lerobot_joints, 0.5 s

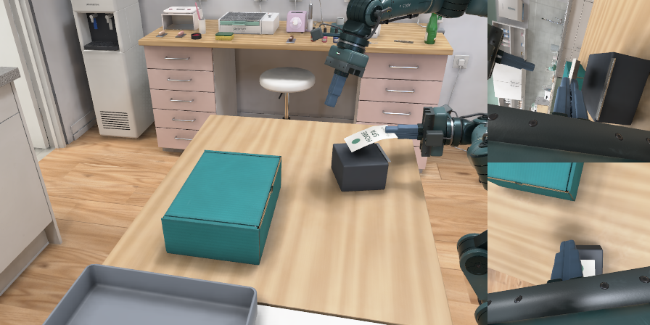R joints 101 -1 -99 49 -77 68 -156, 625 61 1019, 27 27 -93, 44 -89 -13, 0. L joints 66 19 -108 114 -25 -101 13, 479 21 932, 100 -1 -8, -8 0 -100, 0. Torso joints 377. Base. Camera 595 1040 1411, 21 -84 -50, -97 -22 -3
{"right_j1.pos": 100.7, "right_j2.pos": -0.6, "right_j3.pos": -99.4, "right_j4.pos": 48.7, "right_j5.pos": -77.2, "right_j6.pos": 67.8, "right_j7.pos": -156.2, "right_grip.pos": 0, "left_j1.pos": 65.7, "left_j2.pos": 18.7, "left_j3.pos": -108.3, "left_j4.pos": 114.3, "left_j5.pos": -25.4, "left_j6.pos": -101.2, "left_j7.pos": 13.4, "left_grip.pos": 0, "t1.pos": 376.8, "forward.pos": 0.0, "left.pos": 0.0, "turn_left.pos": 0.0}

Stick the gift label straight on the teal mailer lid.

{"right_j1.pos": 100.7, "right_j2.pos": -0.6, "right_j3.pos": -99.4, "right_j4.pos": 48.7, "right_j5.pos": -77.2, "right_j6.pos": 67.8, "right_j7.pos": -156.2, "right_grip.pos": 0, "left_j1.pos": 67.9, "left_j2.pos": 19.4, "left_j3.pos": -105.4, "left_j4.pos": 117.6, "left_j5.pos": -22.9, "left_j6.pos": -102.1, "left_j7.pos": 10.3, "left_grip.pos": 0, "t1.pos": 376.8, "forward.pos": 0.1, "left.pos": 0.0, "turn_left.pos": 0.0}
